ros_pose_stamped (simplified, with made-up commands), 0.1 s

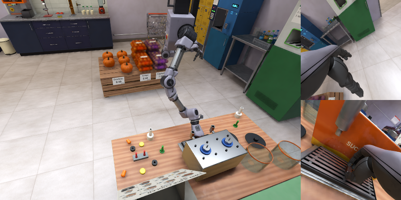R 176 -623 54, 7 -16 -99, 28 -94 17, 17, tips 15 30 124, 22 62 126, 5 62 125, -12 43 56, -28 40 51. L 340 340 292, 0 0 -100, -87 -50 0, 96, tips 15 12 123, 26 -105 124, 5 -106 125, -16 -106 122, -40 -102 103. Base. Camera -224 -1327 1038, 1 77 -64, 100 1 3
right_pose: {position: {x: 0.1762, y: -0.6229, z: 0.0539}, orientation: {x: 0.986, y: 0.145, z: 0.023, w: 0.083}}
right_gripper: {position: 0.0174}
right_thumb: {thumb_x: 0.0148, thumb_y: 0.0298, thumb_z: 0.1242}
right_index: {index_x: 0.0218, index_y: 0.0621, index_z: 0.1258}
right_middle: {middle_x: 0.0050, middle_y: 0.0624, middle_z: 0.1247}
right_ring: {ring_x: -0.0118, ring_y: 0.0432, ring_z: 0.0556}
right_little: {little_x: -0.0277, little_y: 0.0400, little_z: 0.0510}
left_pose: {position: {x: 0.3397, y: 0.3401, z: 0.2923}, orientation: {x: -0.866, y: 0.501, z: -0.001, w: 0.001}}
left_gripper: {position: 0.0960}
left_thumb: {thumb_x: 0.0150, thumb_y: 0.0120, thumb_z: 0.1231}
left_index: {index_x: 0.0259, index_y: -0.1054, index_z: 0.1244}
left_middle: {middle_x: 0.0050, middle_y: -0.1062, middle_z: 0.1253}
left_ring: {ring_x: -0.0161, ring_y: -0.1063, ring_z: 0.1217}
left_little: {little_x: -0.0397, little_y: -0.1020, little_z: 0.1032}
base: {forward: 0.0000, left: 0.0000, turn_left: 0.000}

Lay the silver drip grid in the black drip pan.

right_pose: {position: {x: 0.1748, y: -0.6228, z: 0.0539}, orientation: {x: 0.986, y: 0.144, z: 0.023, w: 0.083}}
right_gripper: {position: 0.0044}
right_thumb: {thumb_x: 0.0138, thumb_y: 0.0298, thumb_z: 0.1242}
right_index: {index_x: 0.0218, index_y: 0.0631, index_z: 0.1258}
right_middle: {middle_x: 0.0050, middle_y: 0.0634, middle_z: 0.1247}
right_ring: {ring_x: -0.0116, ring_y: 0.0433, ring_z: 0.0556}
right_little: {little_x: -0.0275, little_y: 0.0400, little_z: 0.0509}
left_pose: {position: {x: 0.3396, y: 0.3400, z: 0.2924}, orientation: {x: -0.866, y: 0.501, z: -0.001, w: 0.001}}
base: {forward: 0.0001, left: -0.0001, turn_left: 0.000}
